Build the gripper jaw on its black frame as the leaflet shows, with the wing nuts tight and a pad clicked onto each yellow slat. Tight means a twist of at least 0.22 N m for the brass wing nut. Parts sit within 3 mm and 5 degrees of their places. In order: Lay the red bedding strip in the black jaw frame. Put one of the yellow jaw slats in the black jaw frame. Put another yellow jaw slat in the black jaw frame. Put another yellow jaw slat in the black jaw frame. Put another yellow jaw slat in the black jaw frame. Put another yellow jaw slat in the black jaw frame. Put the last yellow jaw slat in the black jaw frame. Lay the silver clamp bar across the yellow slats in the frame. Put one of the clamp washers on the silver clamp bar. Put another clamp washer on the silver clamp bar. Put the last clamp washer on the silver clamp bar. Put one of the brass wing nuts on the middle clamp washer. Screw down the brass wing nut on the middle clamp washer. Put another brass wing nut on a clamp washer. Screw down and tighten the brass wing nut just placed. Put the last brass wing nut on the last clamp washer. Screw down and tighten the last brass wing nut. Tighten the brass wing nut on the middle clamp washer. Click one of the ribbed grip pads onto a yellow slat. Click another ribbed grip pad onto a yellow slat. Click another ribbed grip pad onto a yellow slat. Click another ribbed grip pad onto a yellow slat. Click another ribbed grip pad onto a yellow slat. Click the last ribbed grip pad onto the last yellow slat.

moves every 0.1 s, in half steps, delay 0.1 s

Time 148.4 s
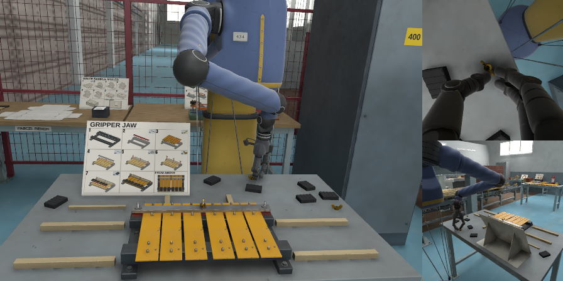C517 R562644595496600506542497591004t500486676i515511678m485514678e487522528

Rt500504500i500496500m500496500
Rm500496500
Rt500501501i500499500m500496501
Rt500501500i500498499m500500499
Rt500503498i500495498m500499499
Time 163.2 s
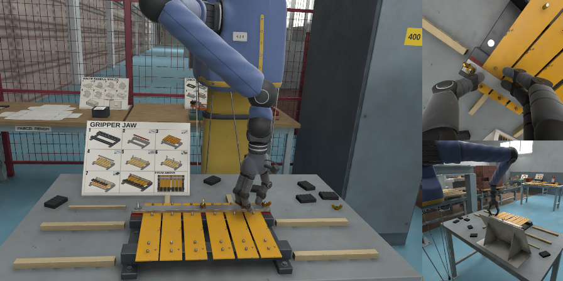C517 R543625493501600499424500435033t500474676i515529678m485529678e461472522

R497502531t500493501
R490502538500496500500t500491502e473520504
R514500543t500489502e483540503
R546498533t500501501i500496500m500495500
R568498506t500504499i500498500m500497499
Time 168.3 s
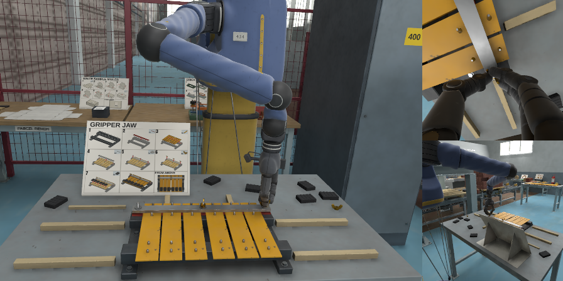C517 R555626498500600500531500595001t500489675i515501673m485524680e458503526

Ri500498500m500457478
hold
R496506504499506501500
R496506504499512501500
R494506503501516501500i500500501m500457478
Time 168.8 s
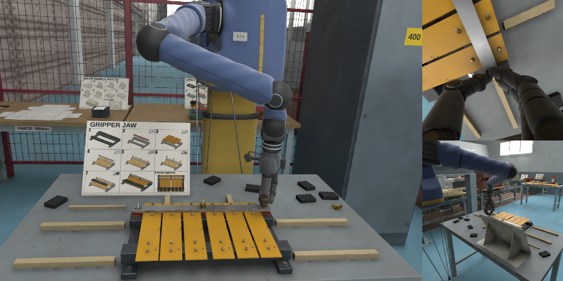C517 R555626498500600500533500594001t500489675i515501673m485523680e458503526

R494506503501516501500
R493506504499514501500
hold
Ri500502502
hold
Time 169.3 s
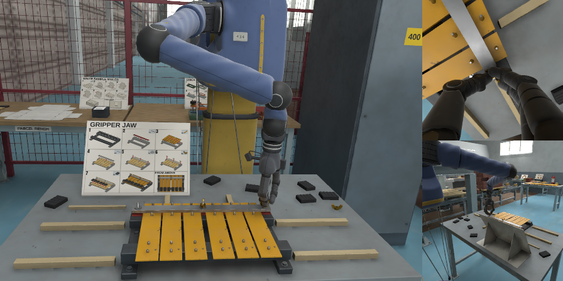C517 R555626498500600500543500590000t500489675i515500673m485522680e458504526

hold
R493506504501508501500
R493506504501514501500i500504503m500458478
R493506504499516501500m500457477
R491508506499514501500
R493508507500510500500m500460479
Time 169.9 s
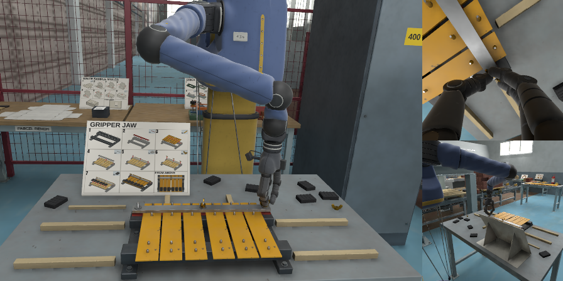C517 R555625498500600501549500587000t500490675i515500673m485522679e458504527

Rm500463481
hold
hold
R493508507500508503500e504498499
R493508507500512503500i500505503m500463481e501494499
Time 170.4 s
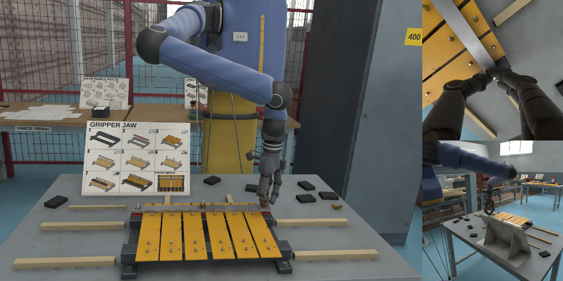C517 R555625497500600501552499585000t500490675i515500673m485521679e457505527

R491508508500514500500t500525485i500491494m500469488e500490497
R494510511500514500500i500488493m500488496e499492499
Re503502500
R494510511501506501500t500521488m500487495
hold
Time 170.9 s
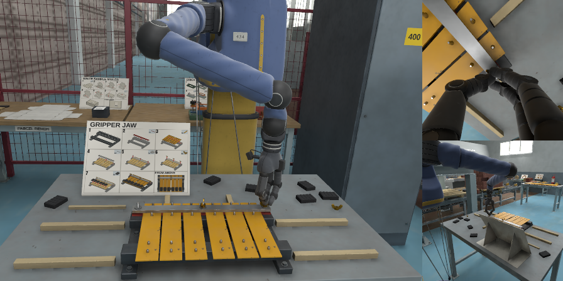C517 R555625497500600500559500581000t500495673i515502674m485503673e458501526

hold
R494510514501546501500
R494510514503586500500t500522487i500487493m500486493
R493512516504602501500t500520488i500491496m500488494e493538510
R494512517506610500500t500518490i500494497m500491496e493536510
R496512516510618499500t500515493i500498499m500494498e499530507
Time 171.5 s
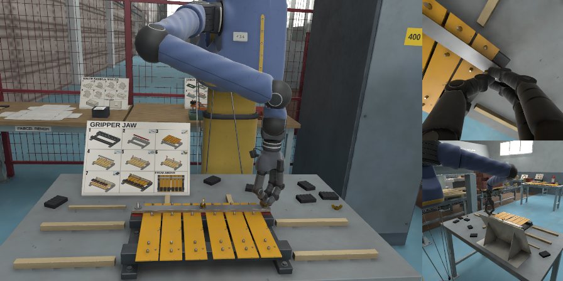C517 R555625497500600496580502560000t500494674i515498673m485502673e457503526

R496514513520606497500t500518491i500498498m500492497e504524504
R491518514537584497500t500519490i500498499m500491497e513536504
Rt500517491i500496499m500489496
Rt500518490m500488495
Ri500494498m500487494
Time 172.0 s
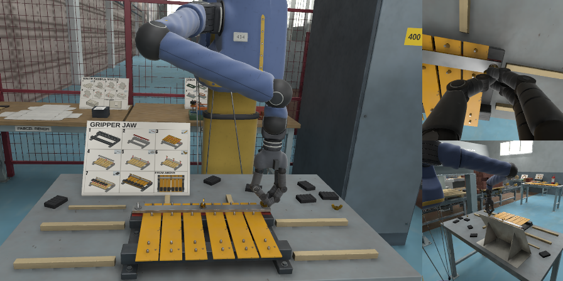C517 R555624495500600496598501518000t500496674i515497672m485503675e457502526

R494516528t500518490
R497508520506504500500t500519489i500493497m500486493
R500506517506498500500
Rt500520488i500492497m500485493
Rt500518489i500494497m500487494
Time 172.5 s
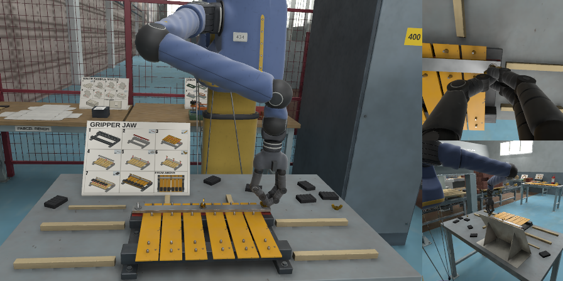C517 R555624495500600499599500510000t500496674i515497672m485503675e457502526

R501498501500500500500t500512493i500498500m500492497
Rt500506496i500503502m500496499
Rt500501499i500508504m500501501
Rt500495501i500512505m500506502
Rt500495501i500513505
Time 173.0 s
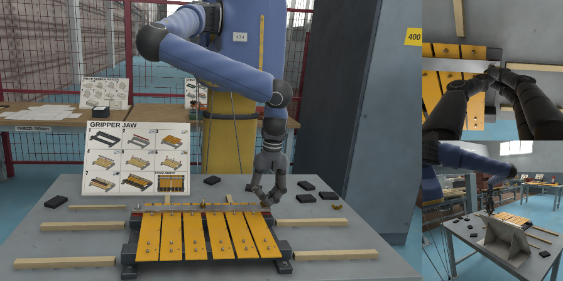C517 R555624495501600499599499510000t500495674i515498672m485504675e458503526

R500498503t500494501m500505502
R500490503t500489502i500518506m500507502
R500482503t500482503i500525507m500512502
R500478503t500477503i500529507m500515501e501482496
R501484504500490500500i500520504e507472493
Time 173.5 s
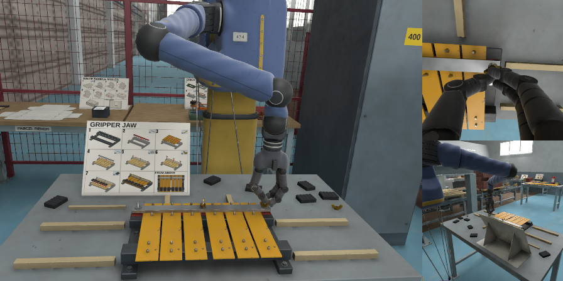C517 R555623495501600500599499510000t500489674i515507675m485513678e457502526

R501490507500456500500i500509501m500506500
R500494506499420501500t500499500i500502500
R500498506499404501500t500502500i500499500m500499500
R499498507500404500500t500503500m500499500e509472494
R500496508500404500500i500498500
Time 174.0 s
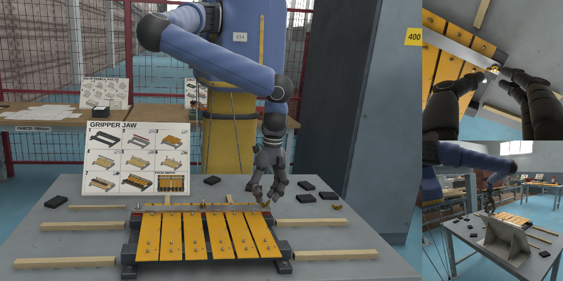C517 R554621496500600499583500556030t500472677i515526678m485524678e459494524

R500496508500402500500t500502500
R501496507500404500500e514470494
R499498507500404500500i500499500
R500496506500402500500e517464494
R500498508500412500500t500501500i500498500
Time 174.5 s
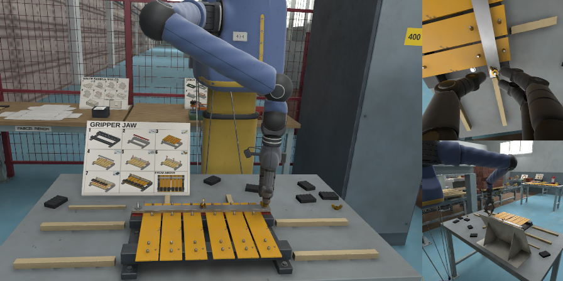C517 R554621497500600499507501600026t500475677i515524678m485523678e462485523

R501496504499448499500i500499500
hold
R500498503499498501500
hold
hold
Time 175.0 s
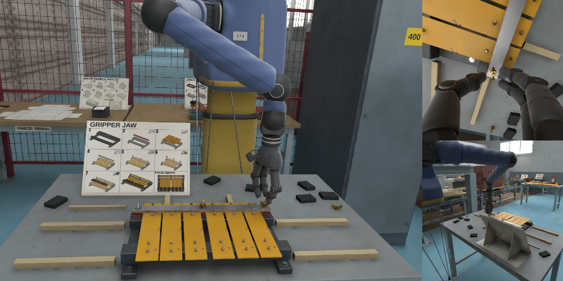C517 R554621498500600499465501594025t500476676i515523678m485523678e463481522

hold
R500496503
R499496504
R497496503
hold
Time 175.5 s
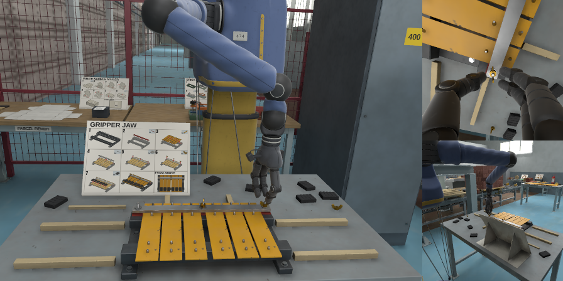C517 R554621498500600499465501594025t500476676i515523678m485523678e463481522

hold
hold
R504508504
R506518503
R504524501
R503522503t500504500i500495500m500495500
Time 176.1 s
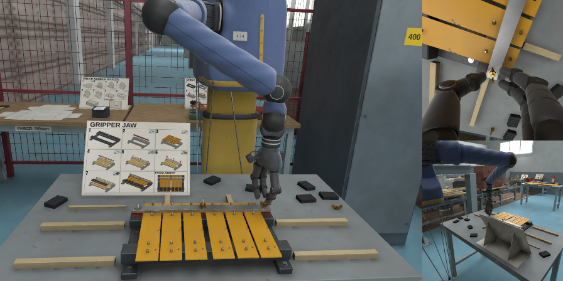C517 R554623498500600499465501594025t500476676i515523678m485523678e464482522

R500516503t500505500i500494500
R501506501t500505500i500494500m500494500
Rt500505500i500494500m500494500
R503498503t500505500i500494500m500494500
Rt500505500i500494500m500494500
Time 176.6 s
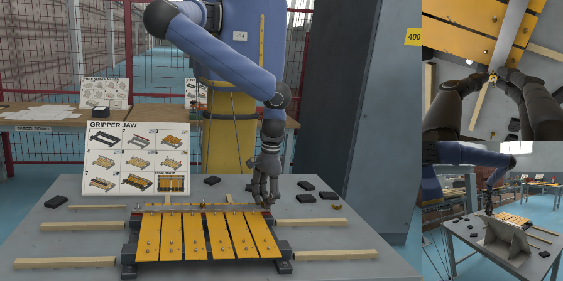C517 R554627498500600499465501594013t500482676i515516678m485517678e465485522

Rt500499500i500494500m500494500
Rt500499500i500494500m500499500
Rt500512495i500492496m500490496
Rt500524489i500485492m500482492
Rt500532482i500478487m500475487
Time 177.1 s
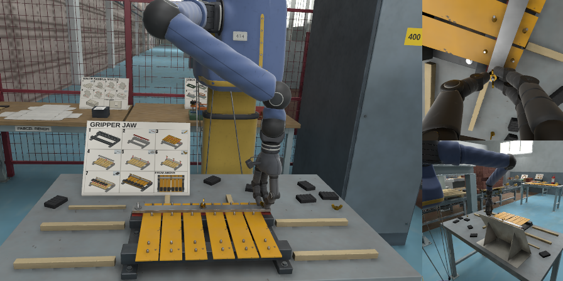C517 R554627498500600499466501594004t500484676i515510678m485513679e465485522

R503498503500504500500t500530484
R501498504500526500500t500527486i500477488m500474487
R501500504500546500500t500522489i500476488m500472486
R501500504500550500500i500478488m500471485e496516501
R501500504500540500500
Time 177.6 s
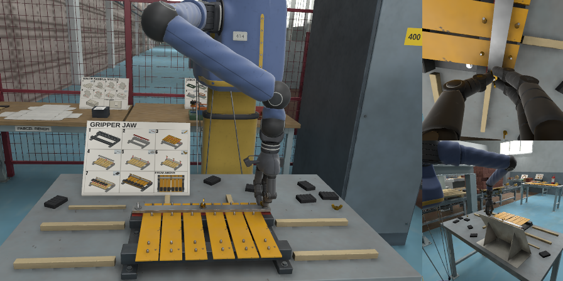C517 R553626498500600499487501599000t500490674i515506677m485515679e463487523

R503500503501524501500i500483491m500468483
R503502503i500485492m500466482
hold
hold
R501502504500516500500i500486493m500466483
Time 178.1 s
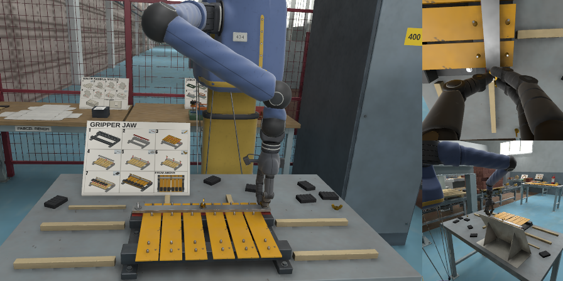C517 R554626498499600500499500600000t500490674i515504676m485517680e463488523

R501502504500530500500
R501502504500534500500i500487493m500468484
R501502504500532500500
R501502504499524499500i500490494m500465483
hold
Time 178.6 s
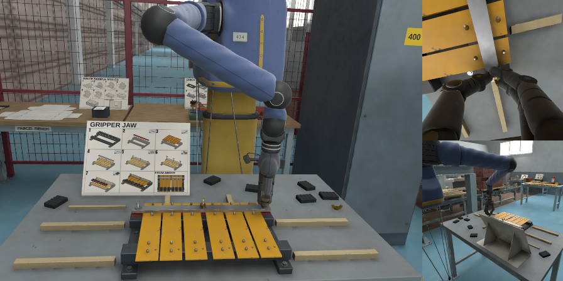C517 R554626498499600500518500598001t500489675i515502675m485522681e462490523

Ri500491495m500461481
Ri500492496m500459480
R500502506500506500500t500519491i500494497m500468487
R500502503500496500500t500506497i500498499m500489497
R500502503500484500500t500499500i500501500m500501500
R500504503500480500500t500498500i500502500m500502500
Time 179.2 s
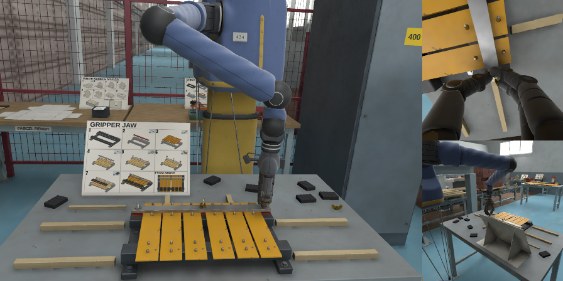C517 R554626498500600499514501599002t500488675i515503675m485523681e462490523

R500502503500480500500t500497500i500502499m500504499
R501502504500488500500t500496500i500503499m500505499
Rt500485501i500519501m500508498
Rt500480501i500526502m500505498
Rt500485501i500519502m500502498
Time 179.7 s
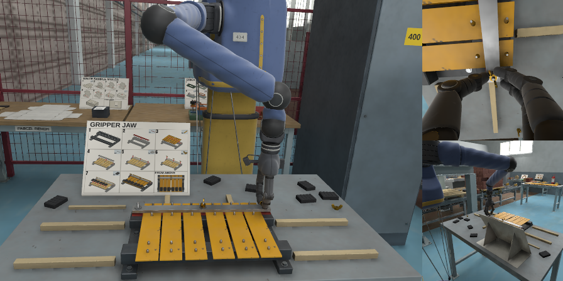C517 R554627498500600499502501600022t500478675i515515676m485529679e462489523

Rt500495501i500508502m500499500
Rt500502501i500501501m500499500
R500494503m500499500
R500478503
R506460503t500504500i500496500m500495500
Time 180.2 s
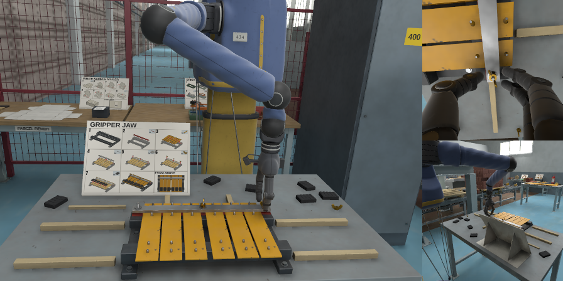C517 R554626498500600499503501600037t500470677i515529678m485529678e462489523

R523452509500506500500t500505500i500495500m500494500
R544456519501514501500t500505500i500495500
R572470530503520503500t500501500i500499500m500499500e557498492
R593484537501524501500t500506498i500496499m500495498e578506491
R603496542501524501500t500502500i500498500m500498500
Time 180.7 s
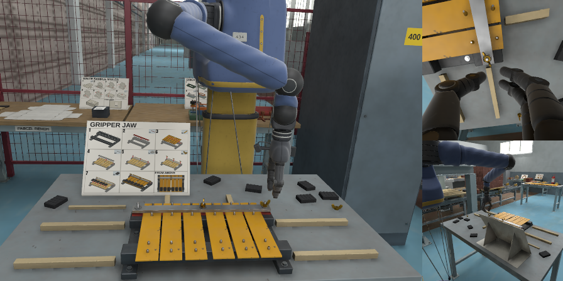C517 R565616502500600500514500599027t500475677i515524678m485524678e468485522

R602502543504524501500t500505499i500496499m500496499
R604508543503526500500t500509497i500493498m500493498
R600512542501526501500t500499500i500500501m500500501
R602516543501526501500t500496501i500502501m500502501e598532508
R600518542501526501500
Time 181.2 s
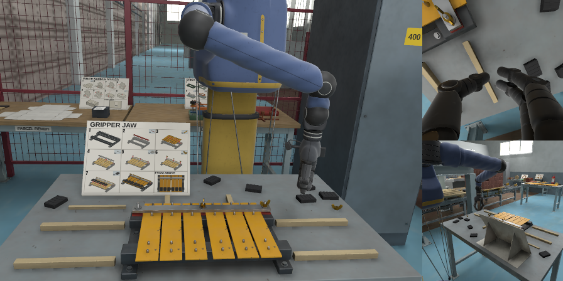C517 R592619513499600503537498593015t500481675i515519677m485519677e492492521

R600520542501524501500
R600524542501524501500
R600528542500526500500
R596532540500526500500
R592540539501524501500
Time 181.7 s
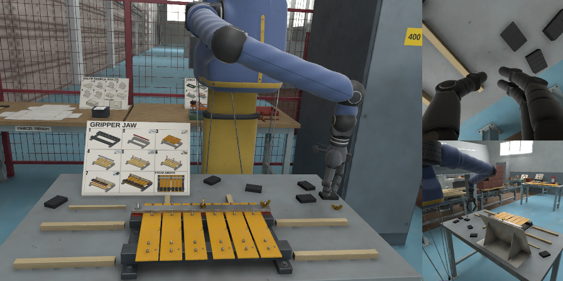C517 R619626523499600505558497581022t500477676i515522678m485521678e517502526

R583544536501522501500e587540537
R563544527500520500500
R539540517500516500500
R516524507
hold
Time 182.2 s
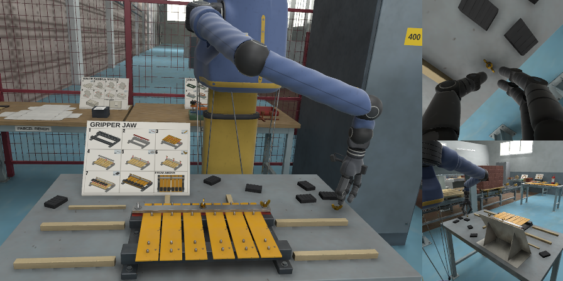C517 R636637530498600508572496570022t500477676i515522678m485521678e537512534

hold
R499496501499500499500
R500498503
R500508503499502499500
R501518501499504499500
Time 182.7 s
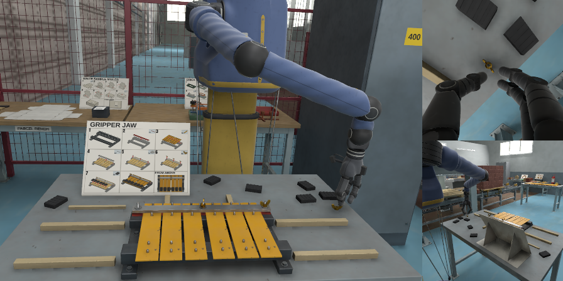C517 R636638530499600507572496569022t500477676i515522678m485521678e537513535

R501526501499504501500
R500528503t500503500i500496500m500496500
R500518503t500504500i500495500m500495500
R500506503m500495500
Rt500504500i500495500m500495500
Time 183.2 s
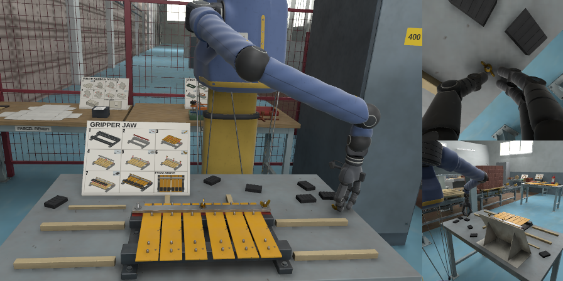C517 R636644530499600506573497568016t500480676i515518678m485518678e538517536

Rt500504500i500495500m500495500
Ri500495500m500495500
Rt500504501i500495500m500495500
Rt500504501i500495500m500495500
Rt500504500i500495500m500495500
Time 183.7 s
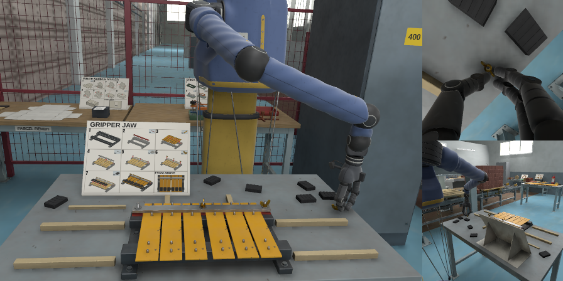C517 R636644530499600506573497568003t500485677i515511678m485511678e538517536

Rt500506500i500496500
Rt500503499i500498499m500498499
Rt500505498i500496498m500496498
Rt500507496i500494497m500495497
Rm500496498
